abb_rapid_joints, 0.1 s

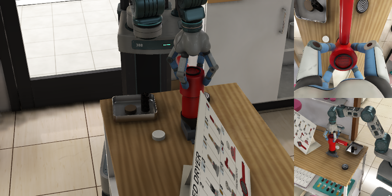R joints -7 -10 26 81 -5 72 -38, 636 160 208, 0 3 -100, 50 87 3, 68, tips 0 -43 156, 44 0 157, 0 44 157, -43 0 157. Torso joints 588. Base. Camera 1844 56 901, -84 -2 -53, -1 100 -3
MoveAbsJ [-7.0,-10.0,26.1,80.9,-5.2,72.3,-38.1], vmax, fine, tool0;
g_MoveTo 68.4;
Set_thumb [0.0,-43.2,156.4];
Set_index [44.0,0.0,156.8];
Set_middle [0.0,44.3,157.1];
Set_ring [-43.3,0.0,156.9];
Set_torso [587.6];
Set_base [0.0,0.0,0.0];

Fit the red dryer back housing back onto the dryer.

MoveAbsJ [-6.9,-10.1,27.1,81.6,-4.9,71.0,-38.3], vmax, fine, tool0;
g_MoveTo 53.8;
Set_thumb [0.0,-16.1,146.4];
Set_index [2.1,2.0,136.8];
Set_middle [-1.0,1.3,137.1];
Set_ring [-0.3,2.0,136.9];
